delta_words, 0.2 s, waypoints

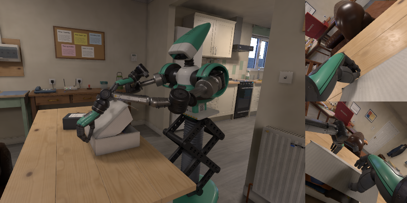R -186 187 931, -23 96 -13, -83 -27 -49, 56, tips 14 10 124, 21 81 125, 4 81 125, -12 82 121, -27 83 109. L -293 339 731, 5 100 2, 88 -5 47, 0, tips 15 -41 124, 21 -51 126, 4 -50 124, -13 -51 122, -28 -53 109. Base. Camera 1205, 1 21 98, 100 -3 0

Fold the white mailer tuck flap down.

R left 2 down 8 tipaway 0 close 1t501502500i500500500r500500500l500500500 L left 1 near 1 tipaway 0t500497499i500503499m500500500r500499500l500500500 B500500500
